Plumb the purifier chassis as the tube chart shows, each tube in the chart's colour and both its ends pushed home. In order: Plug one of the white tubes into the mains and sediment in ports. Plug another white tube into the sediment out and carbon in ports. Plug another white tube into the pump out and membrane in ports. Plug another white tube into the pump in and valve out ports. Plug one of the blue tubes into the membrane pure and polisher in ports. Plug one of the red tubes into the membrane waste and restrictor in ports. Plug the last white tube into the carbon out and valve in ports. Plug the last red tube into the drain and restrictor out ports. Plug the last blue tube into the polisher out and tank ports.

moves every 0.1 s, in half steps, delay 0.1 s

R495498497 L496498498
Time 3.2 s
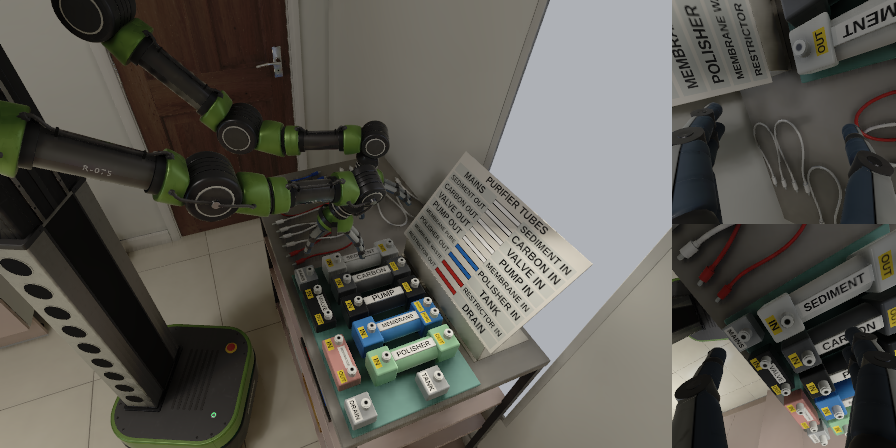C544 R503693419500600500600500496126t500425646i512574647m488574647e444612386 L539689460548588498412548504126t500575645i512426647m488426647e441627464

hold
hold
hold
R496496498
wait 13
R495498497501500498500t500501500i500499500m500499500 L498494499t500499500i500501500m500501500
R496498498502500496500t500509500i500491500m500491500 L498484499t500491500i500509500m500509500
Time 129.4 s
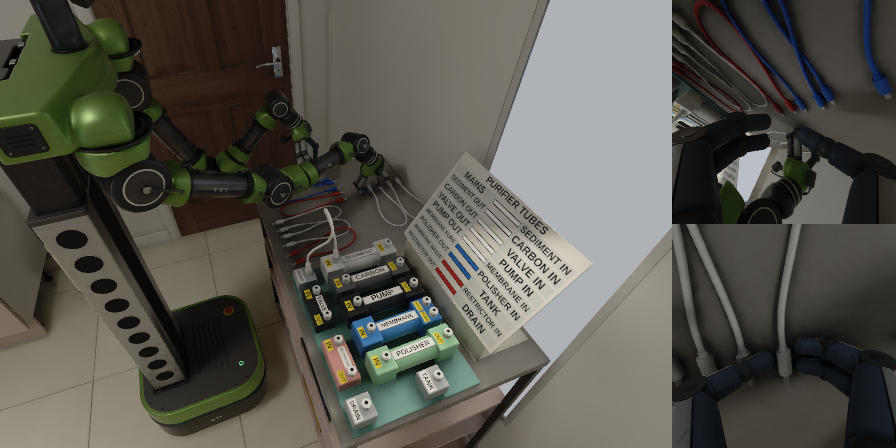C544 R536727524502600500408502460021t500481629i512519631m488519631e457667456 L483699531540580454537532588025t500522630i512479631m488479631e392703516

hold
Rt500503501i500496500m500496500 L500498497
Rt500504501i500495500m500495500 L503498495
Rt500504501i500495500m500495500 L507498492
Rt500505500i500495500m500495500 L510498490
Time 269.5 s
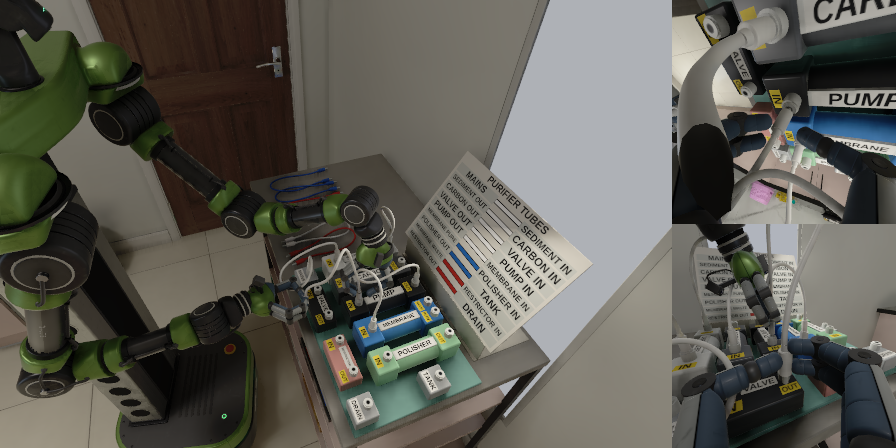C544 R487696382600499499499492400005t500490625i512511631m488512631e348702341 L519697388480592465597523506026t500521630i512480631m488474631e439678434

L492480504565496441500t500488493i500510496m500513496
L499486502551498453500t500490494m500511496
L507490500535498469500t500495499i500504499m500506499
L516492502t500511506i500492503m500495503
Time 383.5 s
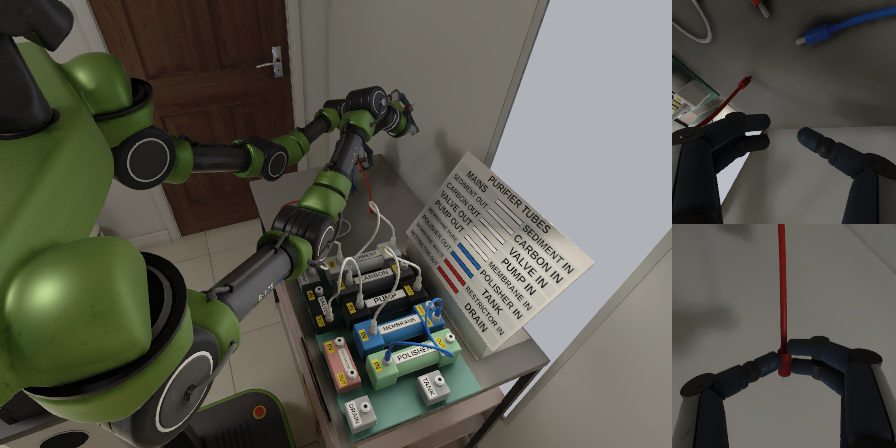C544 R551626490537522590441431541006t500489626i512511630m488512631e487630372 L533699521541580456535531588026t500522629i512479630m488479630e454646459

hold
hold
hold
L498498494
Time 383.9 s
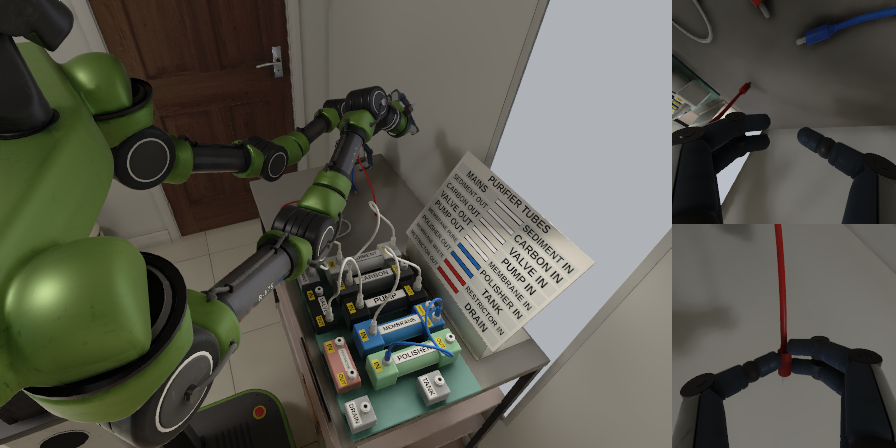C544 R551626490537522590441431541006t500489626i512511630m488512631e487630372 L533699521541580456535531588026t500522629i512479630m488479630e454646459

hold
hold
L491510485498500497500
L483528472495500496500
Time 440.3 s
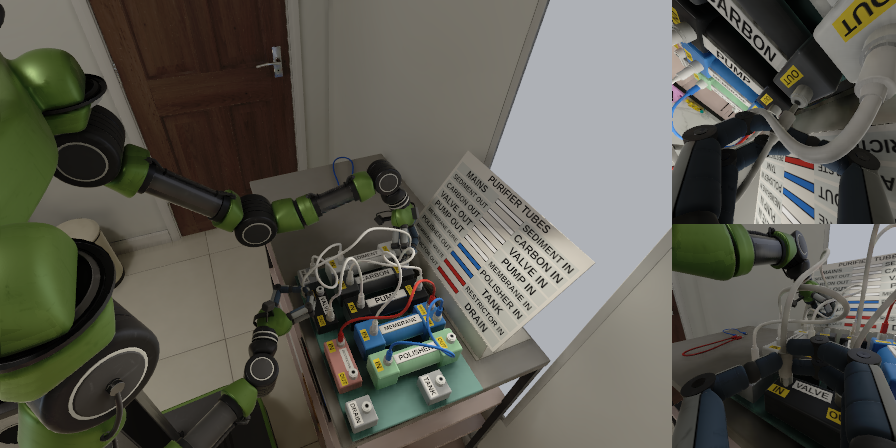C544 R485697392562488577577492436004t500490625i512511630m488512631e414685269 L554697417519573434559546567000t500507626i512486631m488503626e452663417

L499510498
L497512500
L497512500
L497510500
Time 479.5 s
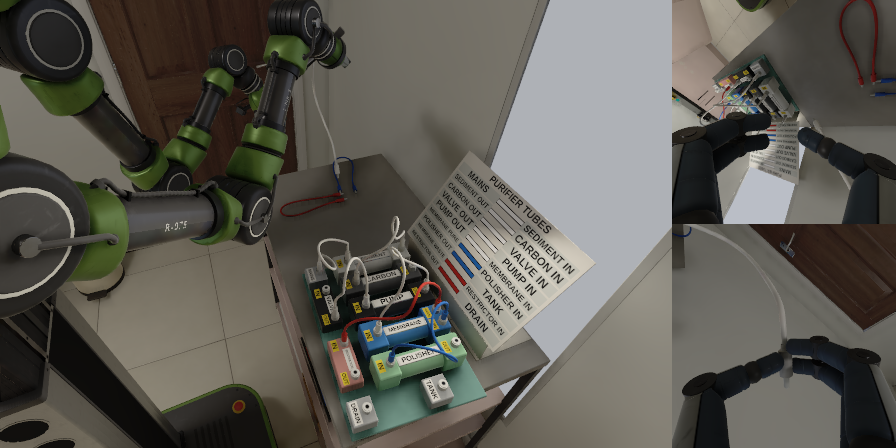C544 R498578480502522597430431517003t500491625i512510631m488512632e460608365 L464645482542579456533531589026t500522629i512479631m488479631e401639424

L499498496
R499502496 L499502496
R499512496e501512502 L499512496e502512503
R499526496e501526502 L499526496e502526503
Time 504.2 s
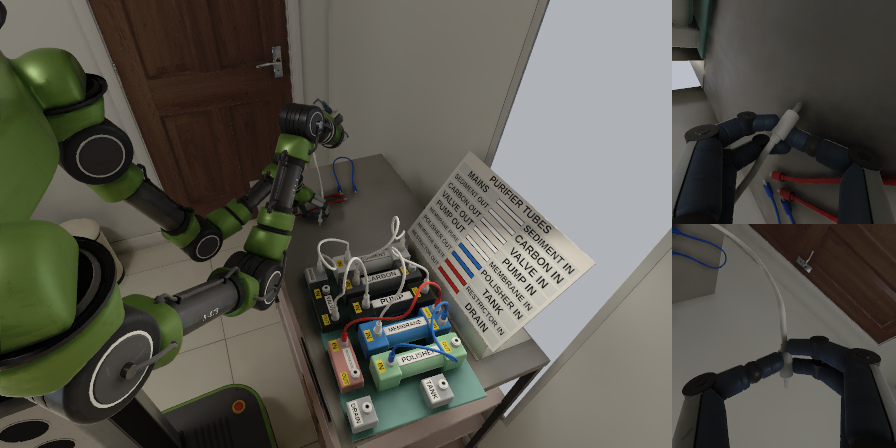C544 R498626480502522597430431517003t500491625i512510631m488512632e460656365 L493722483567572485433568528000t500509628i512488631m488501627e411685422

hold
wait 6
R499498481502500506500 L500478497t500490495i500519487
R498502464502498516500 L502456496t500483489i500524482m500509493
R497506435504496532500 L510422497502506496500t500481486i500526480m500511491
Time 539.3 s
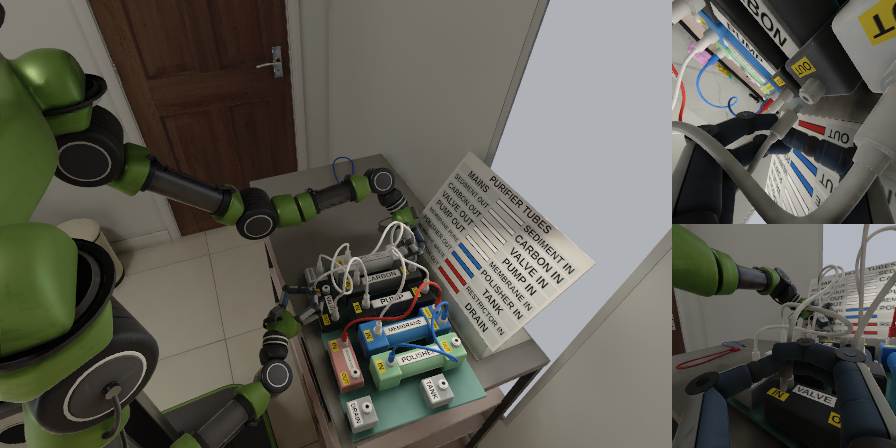C544 R489698393561476575577495436000t500493625i512498624m488513631e416687275 L559695415528544415564558551000t500506627i512486633m488501627e452662422

L499500498514500509500
L500500497519500516500
L500500497523500518500
L500500497522500516500
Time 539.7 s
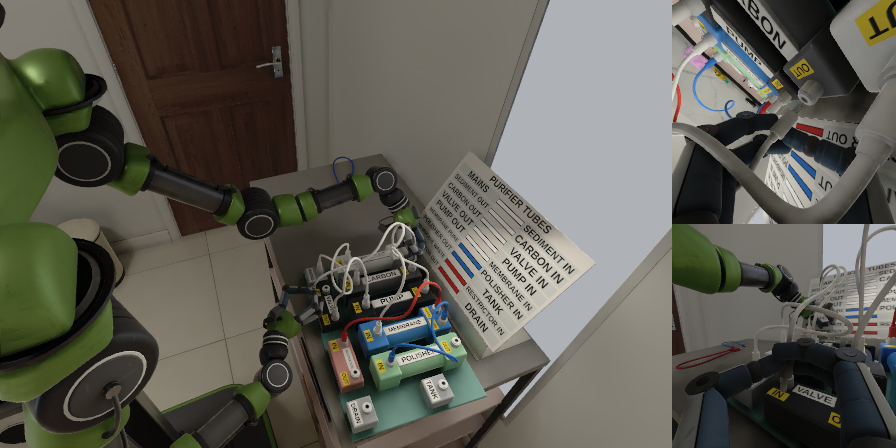C544 R489698393561476575577495436000t500493625i512498624m488513631e416687275 L559695415525551418561557555000t500506627i512486633m488501627e454660421

L499502496521500515500
hold
L498498497509500506500
L497500500505500504500
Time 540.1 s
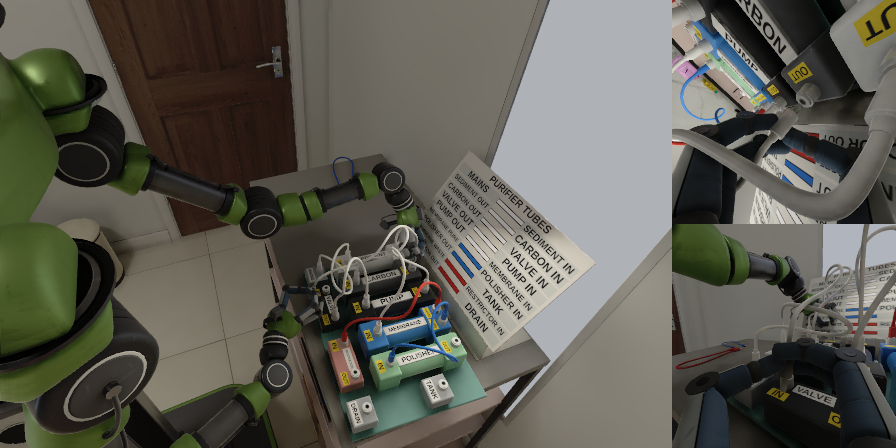C544 R489698393561476575577495436000t500493625i512498624m488513631e416687275 L559696415521561424557556560000t500506627i512486633m488501627e456659419

hold
hold
hold
hold
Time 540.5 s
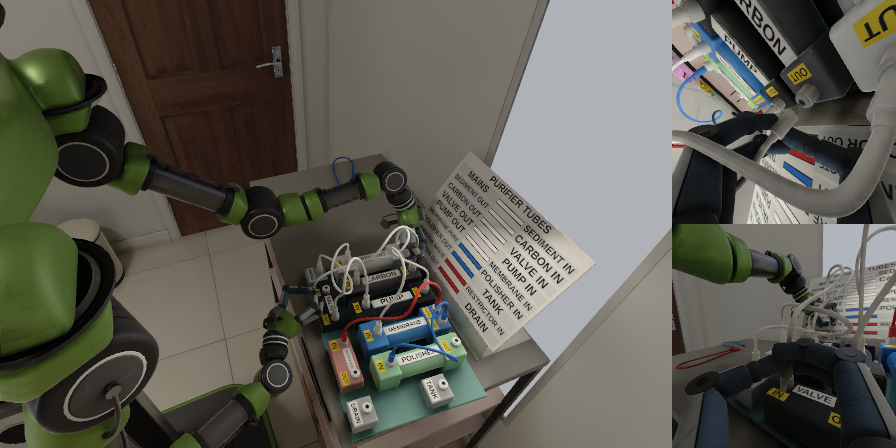C544 R489698393561476575577495436000t500493625i512498624m488513631e416687275 L559696415520563425556556561000t500506627i512486633m488501627e456659419

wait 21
L499502498
L499508498
L499512498
L499514498
L499514498
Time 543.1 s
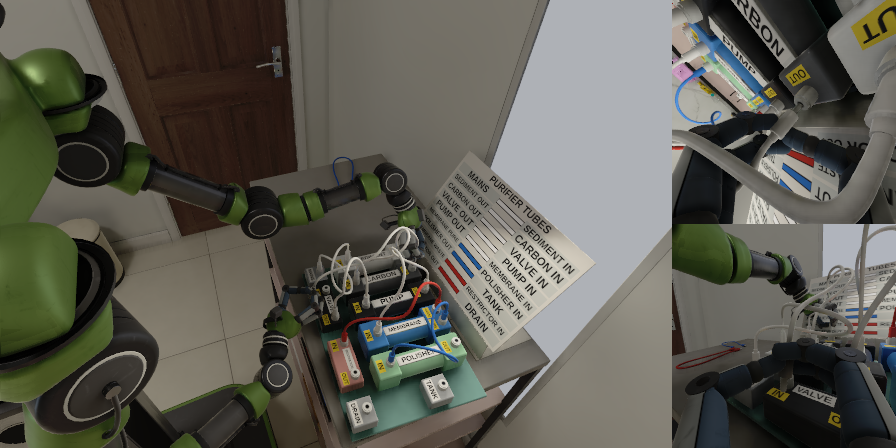C544 R489698393561476575577495436000t500493625i512498624m488513631e416687275 L559697415520563425556556561000t500506627i512486633m488501627e456659419

L499514498
L497514500t500490493i500517491m500504498
L497510500t500487490i500520489m500506496
Lt500486489i500522487m500507495
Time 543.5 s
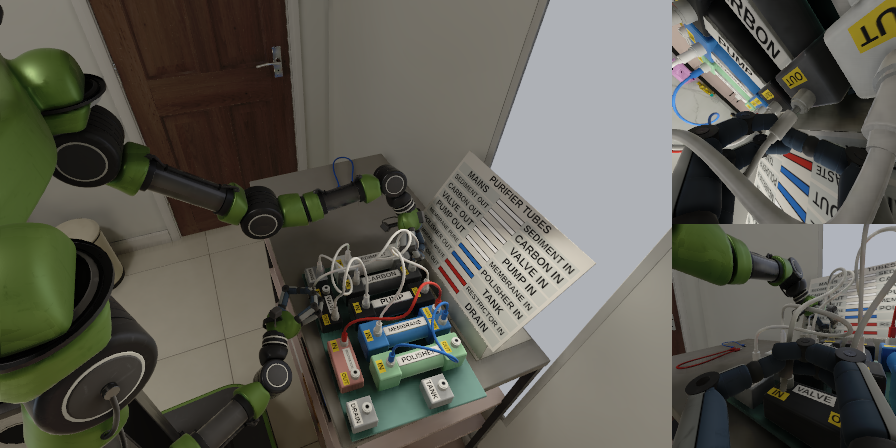C544 R489698392561475575577495436000t500493625i512498624m488513631e416687275 L560699415521563425556555561000t500505626i512486633m488501627e456658419

Lt500484488i500523486m500509494
R498498501 Lt500483486i500525484m500510493
L496508501t500483485i500526483m500511493
hold
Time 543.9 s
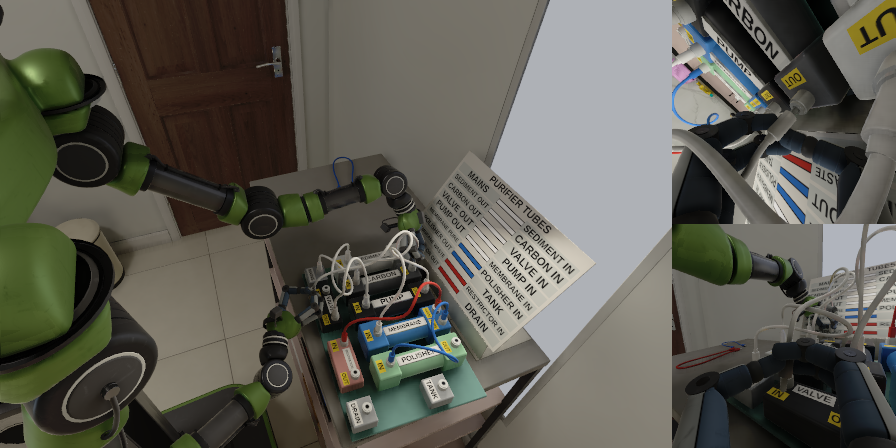C544 R489698393561476575577495436000t500493625i512498624m488513631e416687275 L560699415520563425556556562000t500503624i512486633m488502625e456658419

Lt500484487i500526483
Lt500485488
hold
L497504502
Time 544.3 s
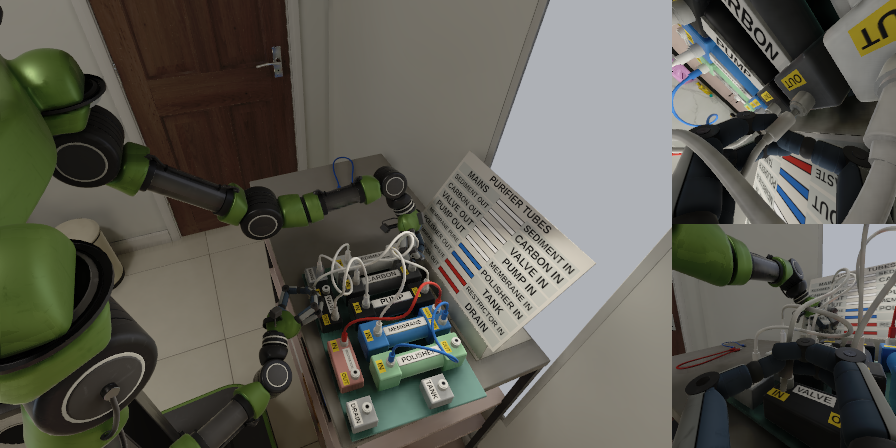C544 R489698393561476575577495436000t500493625i512498624m488513631e416687275 L560699414520563425556555562000t500502623i512487633m488503625e456658419

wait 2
L497508502
L497510502
L500510503
hold
L500510503
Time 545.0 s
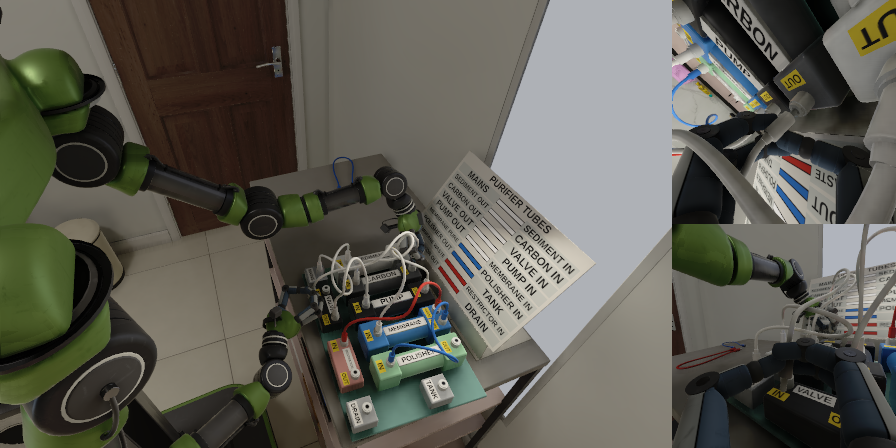C544 R489698392561475575577495436000t500493625i512498624m488513631e417687275 L560700414521563425556555562000t500499622i512490632m488503625e456658419

L498510504t500487491i500523484m500510494
L496510508i500520486m500511494
L496510508i500520487
Lt500488490m500512493
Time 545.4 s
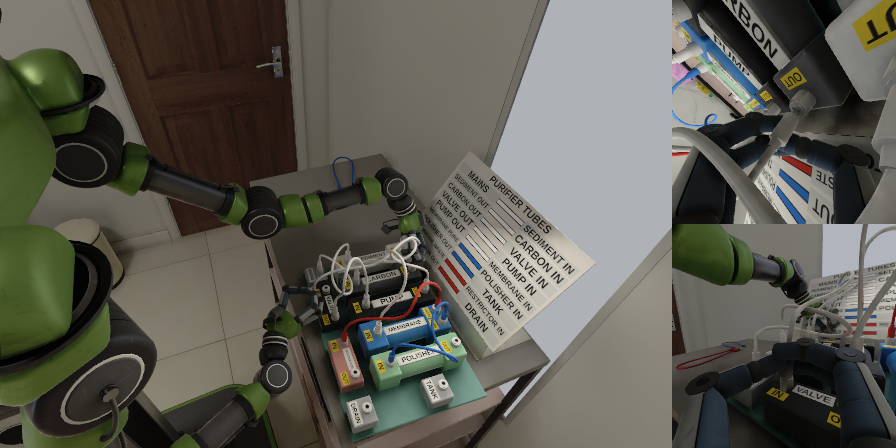C544 R489698392561475575577495436000t500493625i512498624m488513631e417687275 L560700414521563425556555562000t500497622i512494630m488503625e457658419

Li500521486
Lt500488490m500513493
Lt500488490
Li500521485
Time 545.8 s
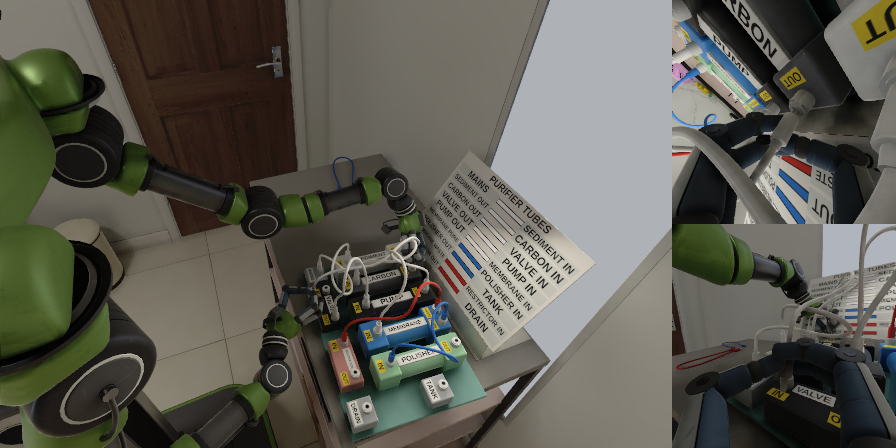C544 R489698392561475575577495436000t500493625i512498624m488513631e417687275 L560700414521563425556555562000t500496622i512495631m488504626e457658419

Lt500487489
Lm500513492
Li500521485
L498500501500500500500
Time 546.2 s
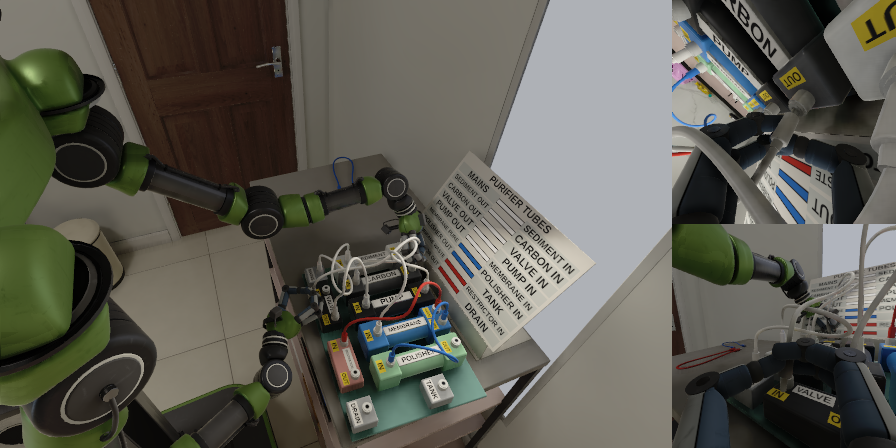C544 R489698392561475575577495436000t500493625i512498624m488513631e417687275 L560700414521563425556555562000t500496622i512495631m488505626e457658419

hold
Lt500487489i500521485
hold
hold
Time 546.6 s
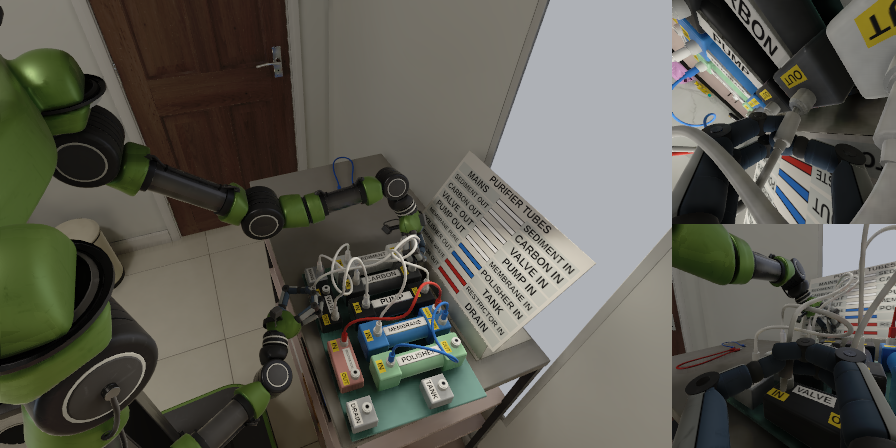C544 R489698393561476575577495436000t500493625i512498624m488513631e417687275 L561700414521563425555555562000t500495622i512498630m488506626e457658418

L497498500
hold
Rt500517486i500494495 Li500519485
Rt500518485m500476485
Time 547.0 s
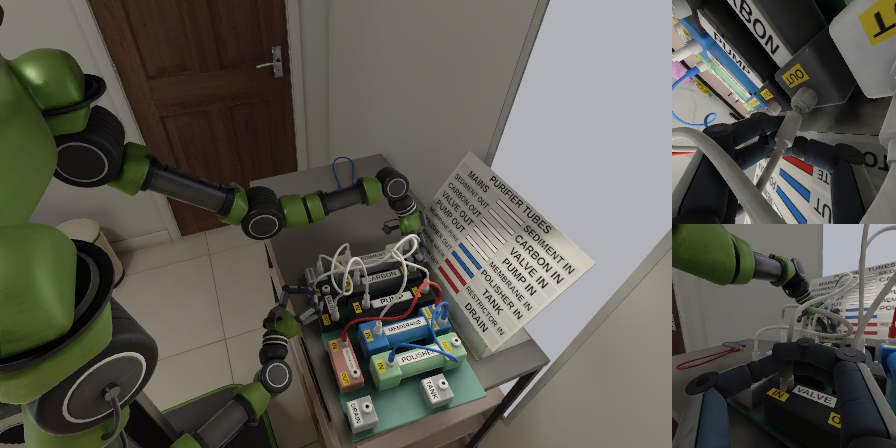C544 R489698393561476575577495436000t500493625i512498624m488513631e417687275 L561699413521563425555555562000t500495622i512499630m488506626e457658418

Rt500517485i500495495 L497498500
Ri500494495
hold
Li500518486
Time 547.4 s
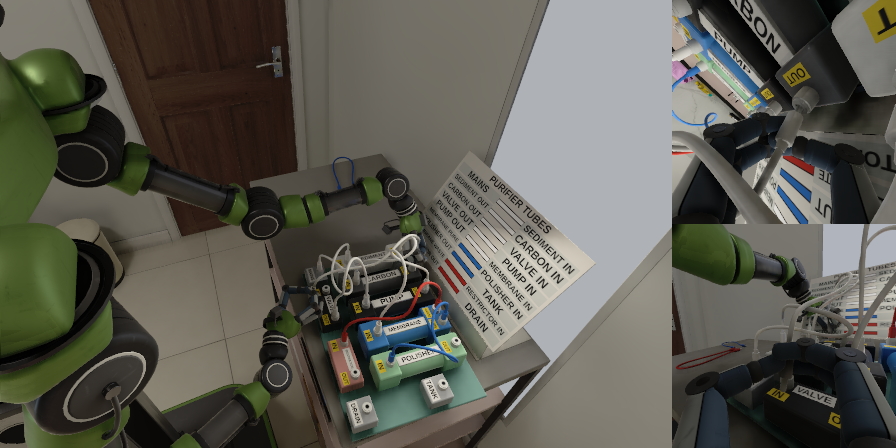C544 R489698393561476575577495436000t500493625i512498624m488513631e416687275 L561699413521563425556555562000t500495622i512500630m488506626e457658418

Rt500516485i500495496
Rt500517485 Lt500490491i500515487m500509493
Ri500494495 Lt500502500i500502495m500496500
Lt500520506i500486499m500480504
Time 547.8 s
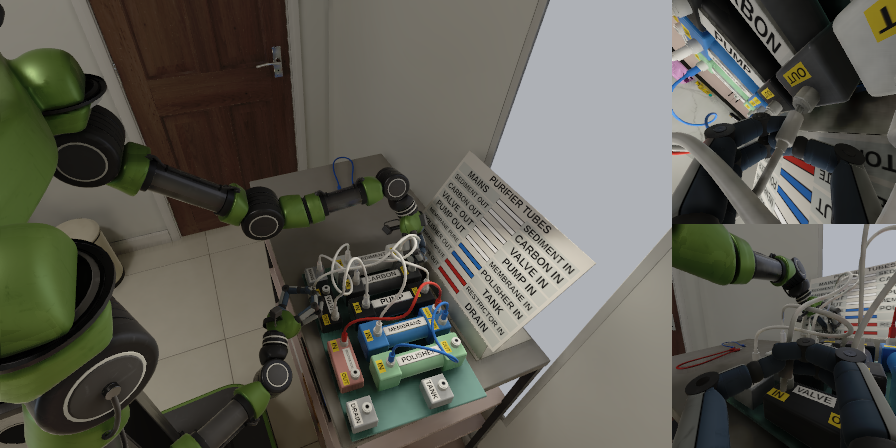C544 R489698393561476575577495436000t500493625i512498624m488513631e416687275 L561699413521563425556555562000t500495622i512500630m488505625e457658418

Lt500526507i500483500m500475505
Li500481501m500474506
Rt500518485 Lt500518506i500487502m500475505
Lm500490502
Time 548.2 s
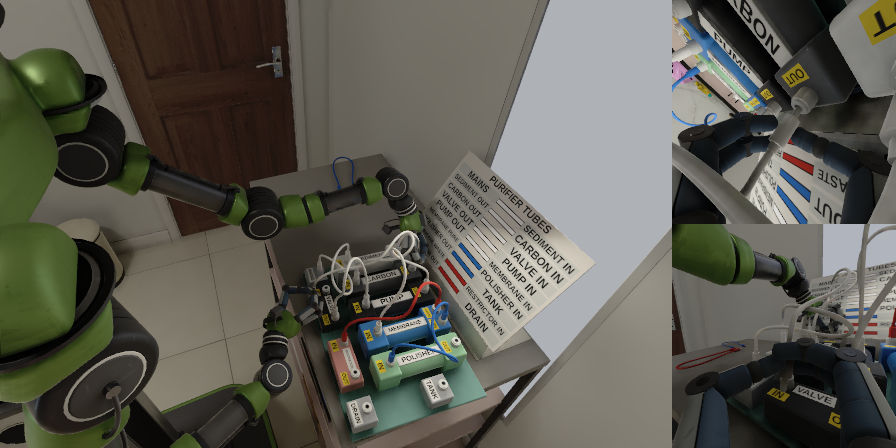C544 R489698393561476575577495436000t500493625i512498624m488513631e416687275 L561699413521563425556555562022t500519628i512482630m488479630e457658418

Lm500499500
L497502502i500499500m500503500
L493508508497500500500m500503500
L493512510
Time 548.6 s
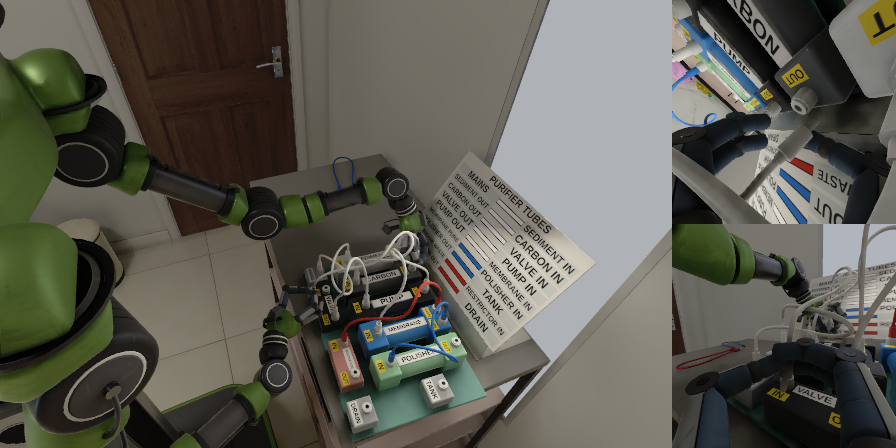C544 R489698393561476575577495436000t500493625i512498624m488513631e416687275 L561700414521563425556555562026t500522629i512479631m488478631e457658418

hold
L495506504
hold
hold
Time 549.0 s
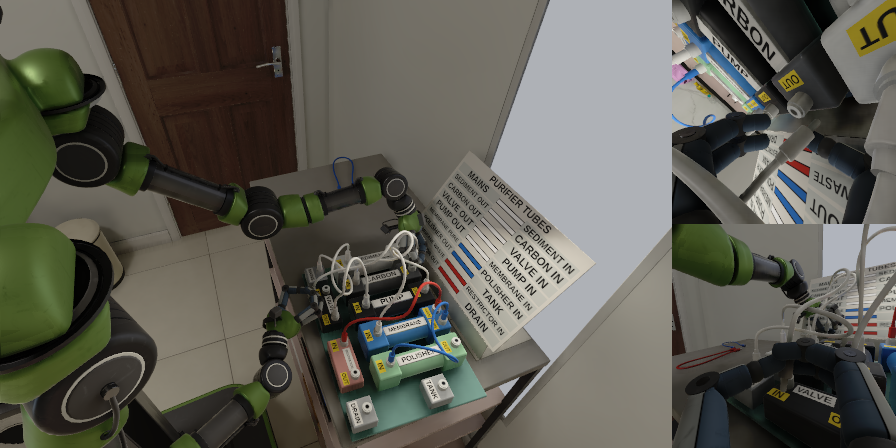C544 R489698393561476575577495436000t500493625i512498624m488513631e416687275 L560700414521564426555555563026t500522629i512479631m488479631e456658419

hold
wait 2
L496500505501502492500t500503500i500497500m500497500
L496496511508502487500
L495494514513502480500
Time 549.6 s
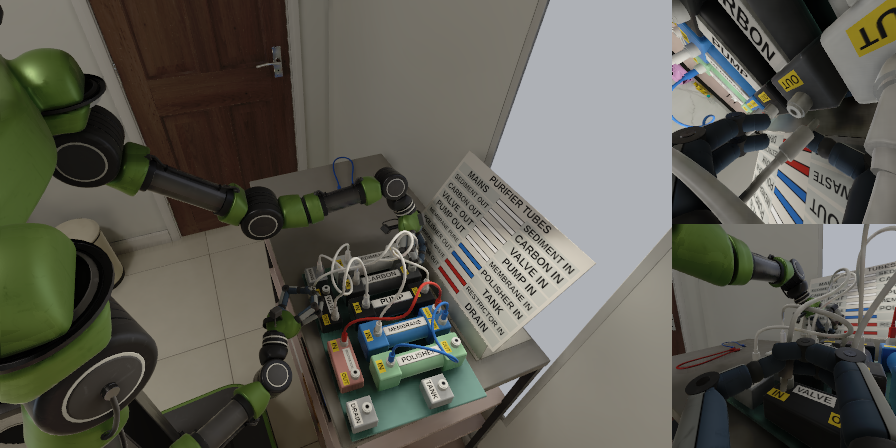C544 R489698393561476575577495436000t500493625i512498624m488513631e417687275 L560700415521564427556553563029t500523629i512477631m488477631e455660418

L495490514515500476500
L494490512517500475500
L494488512518500474500
L493488510519500476500
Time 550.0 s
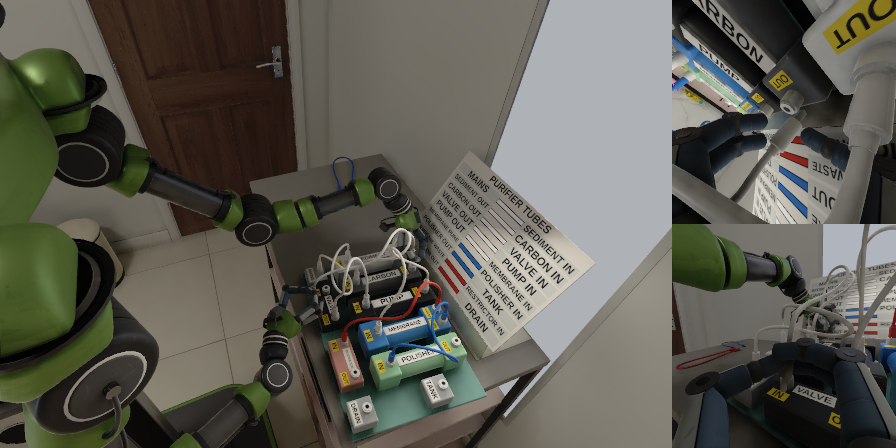C544 R489698393561476575577495436000t500493625i512498624m488513631e416687275 L560699417529568432562541567032t500525629i512476631m488476631e450665417

L494488509519500476500
L496488511519500479500
L496490511516500481500
L496492508510500487500
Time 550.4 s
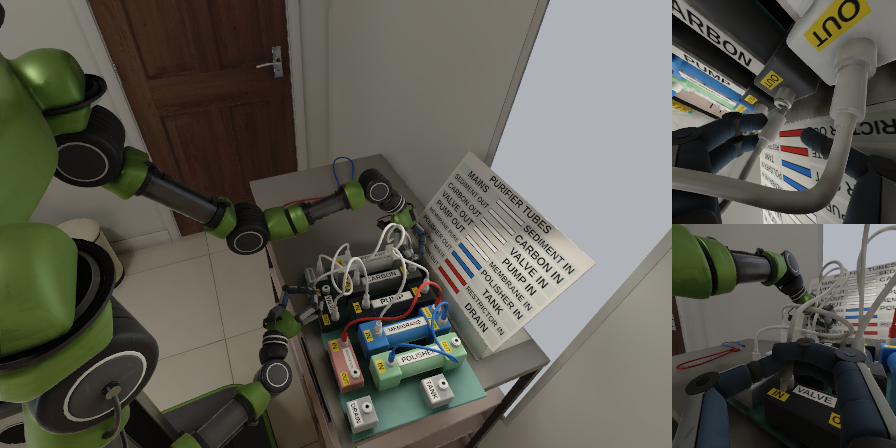C544 R489698393561476575577495436000t500493625i512498624m488513631e416687275 L559698419537571440566526571032t500525629i512476631m488476631e445670415

L496496505507500492500
hold
Li500500499
L497498500
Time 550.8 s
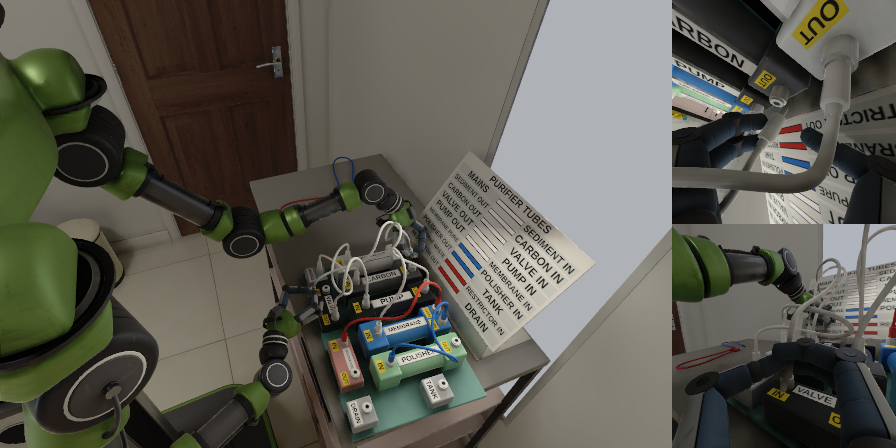C544 R489698393561476575577495436000t500493625i512498624m488513631e416687275 L559697420540571443567520572032t500525629i512476631m488476631e444671414

hold
hold
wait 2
Li500500501
hold
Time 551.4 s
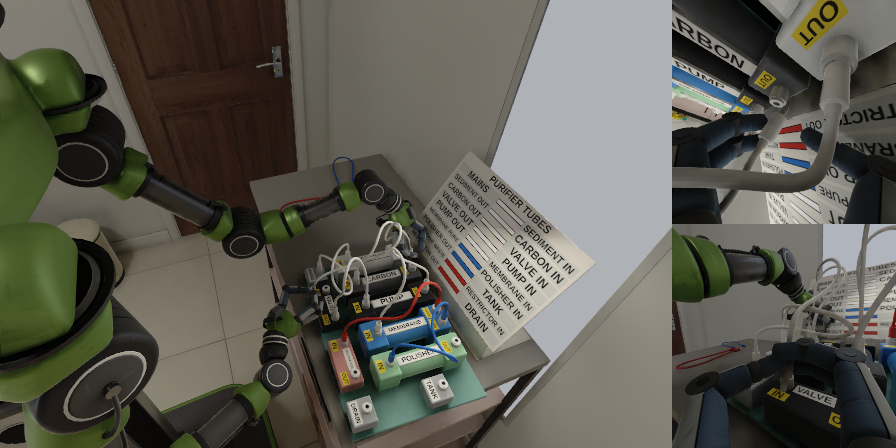C544 R489698393561476575577495436000t500493625i512498624m488513631e416687275 L559697420540571443567520572032t500525629i512476630m488476631e444671414

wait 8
Lm500501499
Li500501499
L496498498502500499500t500499500
L492494496510498500500t500494498i500505498m500504499
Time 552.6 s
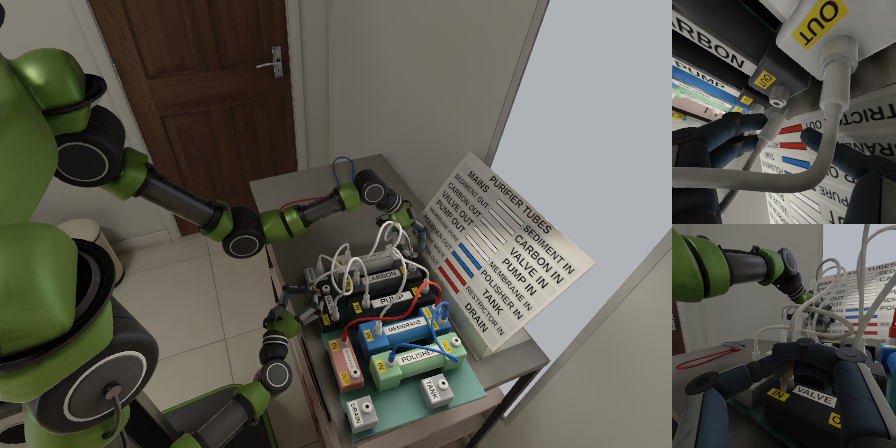C544 R489698393561476575577495436000t500493625i512498624m488513631e416687275 L559697420540571443567520572031t500525629i512476630m488477630e444671414

L488492494516498501500t500499500i500501500m500501500
L487490492521496502500t500493497i500505499m500505499
L485490494522496503500t500499500i500500501m500500501
L487488492522496503500t500494498i500504499m500504499
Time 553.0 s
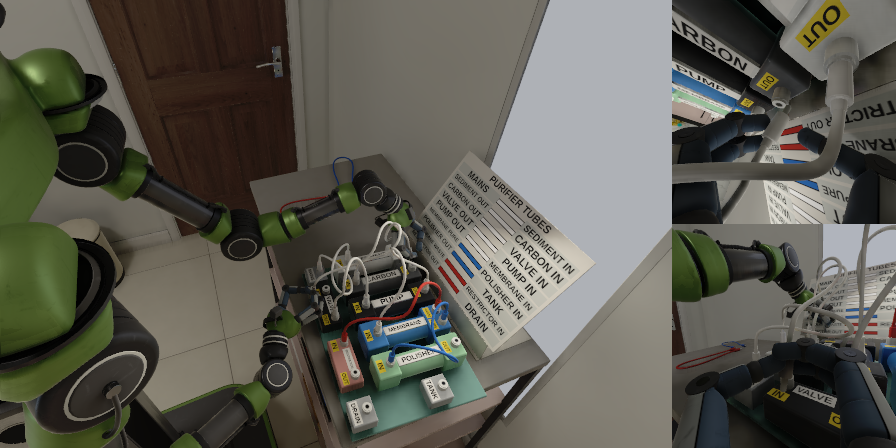C544 R489698393561476575577495436000t500493625i512498624m488513631e416687275 L558697420540575448566516573025t500521628i512479630m488479630e443672413

L488490494518496501500t500503502i500499501m500499501
L491494494513498500500
Li500497501m500497501
Li500498501m500498501
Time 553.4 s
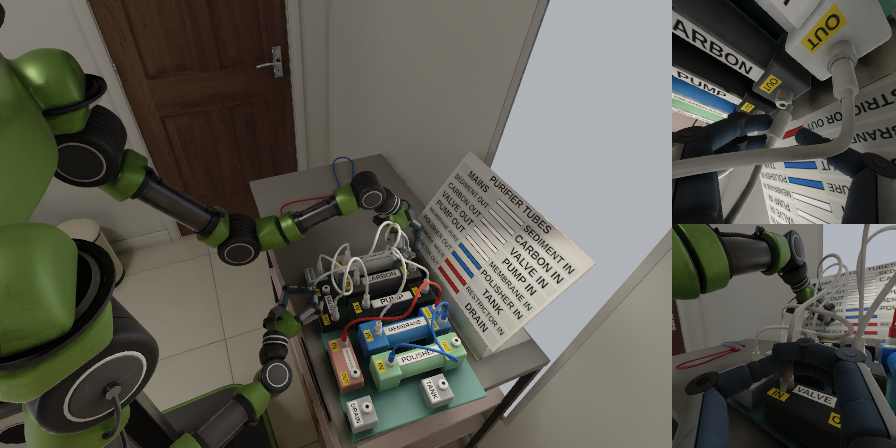C544 R489698393561476575577495436000t500493625i512498624m488513631e416687275 L557696419540580456564509576023t500520629i512480630m488480630e442673410

L497496500503500500500
hold
hold
L497498500
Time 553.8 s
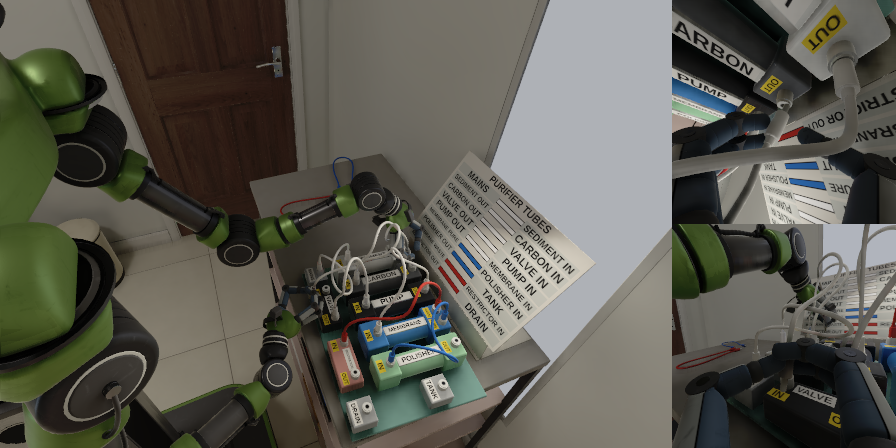C544 R489698393561476575577495436000t500493625i512498624m488513631e416687275 L556696419540581458564508576026t500522629i512478631m488478631e442673410

hold
hold
hold
Li500500499m500501499
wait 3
Li500501500
hold
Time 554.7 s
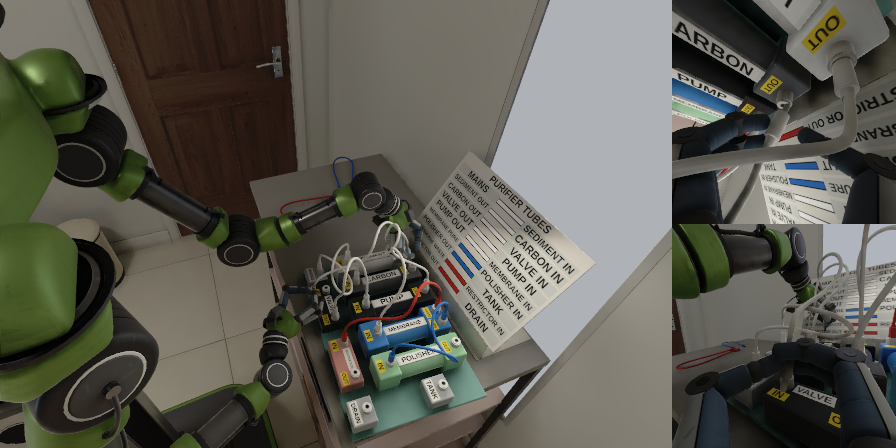C544 R489698393561476575577495436000t500493625i512498624m488513631e416687275 L556696419540581458564508576026t500522629i512479630m488479630e442673410

hold
Lm500500501
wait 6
Li500499500
L498498497m500500499
L496498495
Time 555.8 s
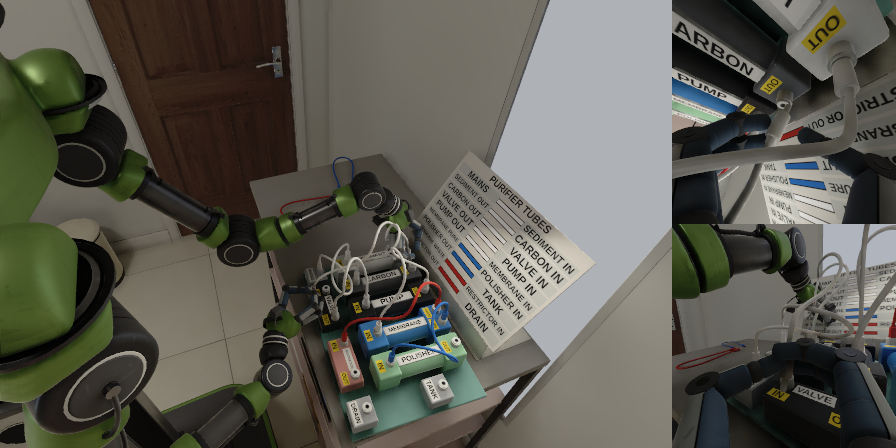C544 R489698393561476575577495436000t500493625i512498624m488513631e416687275 L556696419540581458564508576026t500522629i512479630m488479631e442673410

L497498492
L497498492
hold
hold
